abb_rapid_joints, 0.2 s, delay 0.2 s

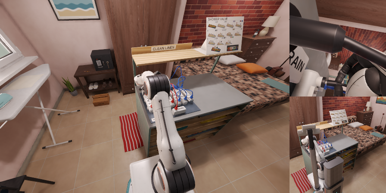R joints 0 43 81 -108 74 33, 757 -261 970, -25 -85 -45, 93 -34 12, 0, tips 22 54 153, 27 76 156, 9 64 89, -14 61 80, -32 59 72. Torso joints 470. Base. Head -15 43. Camera 20 135 1542, 71 -19 -68, -26 -97 0
MoveAbsJ [0.5,43.4,80.8,-108.4,73.5,32.6], vmax, fine, tool0;
g_MoveTo 0.0;
Set_thumb [21.8,53.9,152.9];
Set_index [26.6,76.1,155.8];
Set_middle [9.4,64.1,89.4];
Set_ring [-14.1,61.1,79.8];
Set_little [-31.7,59.1,72.2];
Set_torso [470.1];
Set_base [0.0,0.0,0.0];
Set_head [-15.0,43.0];

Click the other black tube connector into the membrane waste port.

MoveAbsJ [0.7,43.9,81.7,-109.2,73.6,33.5], vmax, fine, tool0;
g_MoveTo 0.2;
Set_thumb [28.7,82.9,136.1];
Set_index [32.3,48.9,136.9];
Set_middle [8.9,63.9,89.8];
Set_ring [-14.3,61.3,79.6];
Set_little [-30.7,59.3,72.9];
Set_torso [468.9];
Set_base [0.0,-0.1,0.0];
